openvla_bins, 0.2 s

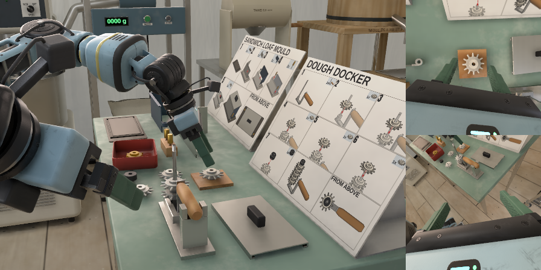R -126 53 455, 26 38 89, 93 16 -34, 110. L 11 44 992, 45 84 30, 3 33 -94, 67. Camera 434, -1 -94 -33

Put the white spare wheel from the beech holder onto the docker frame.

128 128 128 128 128 128 255 132 132 127 128 130 129 156
